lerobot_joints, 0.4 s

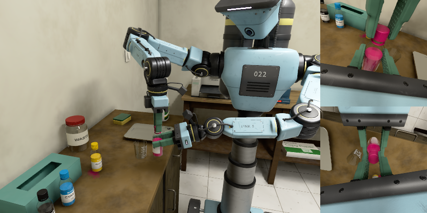R joints -40 117 35 115 106 -75 -78, 383 -360 176, 0 0 -100, 90 44 0, 22. L joints 64 -16 -93 68 28 -13 38, 384 -365 118, 21 -94 -26, -98 -22 0, 36. Torso joints 328. Camera 1060 -183 500, -91 -23 -33, -24 97 0
{"right_j1.pos": -39.5, "right_j2.pos": 116.6, "right_j3.pos": 34.7, "right_j4.pos": 114.7, "right_j5.pos": 105.8, "right_j6.pos": -74.8, "right_j7.pos": -77.5, "right_grip.pos": 20, "left_j1.pos": 63.6, "left_j2.pos": -15.6, "left_j3.pos": -92.6, "left_j4.pos": 68.1, "left_j5.pos": 28.2, "left_j6.pos": -12.9, "left_j7.pos": 38.0, "left_grip.pos": 33, "t1.pos": 328.4}

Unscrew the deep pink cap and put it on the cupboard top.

{"right_j1.pos": -42.2, "right_j2.pos": 115.0, "right_j3.pos": 39.0, "right_j4.pos": 114.3, "right_j5.pos": 105.0, "right_j6.pos": -77.5, "right_j7.pos": -128.0, "right_grip.pos": 0, "left_j1.pos": 63.3, "left_j2.pos": -15.6, "left_j3.pos": -92.6, "left_j4.pos": 68.1, "left_j5.pos": 27.8, "left_j6.pos": -12.8, "left_j7.pos": 37.7, "left_grip.pos": 24, "t1.pos": 328.8}
